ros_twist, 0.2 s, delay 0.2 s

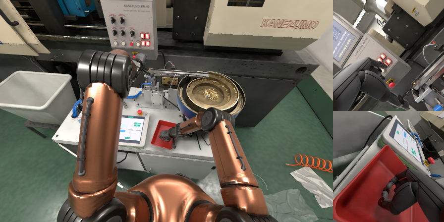R 468 69 9, 0 -2 -100, 29 96 -2, 4, tips 16 26 90, 15 48 92, 5 38 54, -9 36 48. L 717 207 438, 57 1 -82, -82 0 -57, 61, tips 12 11 103, 13 -89 104, 5 -36 62, -8 -34 55. Camera 55 9 887, 60 7 -79, 11 -99 0

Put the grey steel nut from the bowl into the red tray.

right_twist: {linear: {x: 0.001, y: 0.001, z: -0.019}, angular: {x: 0.00, y: 0.00, z: 0.00}}
right_gripper: {position: 0.000}
right_thumb: {thumb_x: 0.000, thumb_y: 0.000, thumb_z: 0.000}
right_index: {index_x: 0.000, index_y: 0.000, index_z: 0.000}
right_middle: {middle_x: 0.000, middle_y: 0.000, middle_z: 0.000}
right_ring: {ring_x: 0.000, ring_y: 0.000, ring_z: 0.000}
left_twist: {linear: {x: 0.000, y: 0.000, z: 0.000}, angular: {x: 0.00, y: 0.00, z: 0.00}}
left_gripper: {position: 0.061}
left_thumb: {thumb_x: 0.000, thumb_y: 0.000, thumb_z: 0.000}
left_index: {index_x: 0.000, index_y: 0.000, index_z: 0.000}
left_middle: {middle_x: 0.000, middle_y: 0.000, middle_z: 0.000}
left_ring: {ring_x: 0.000, ring_y: 0.000, ring_z: 0.000}
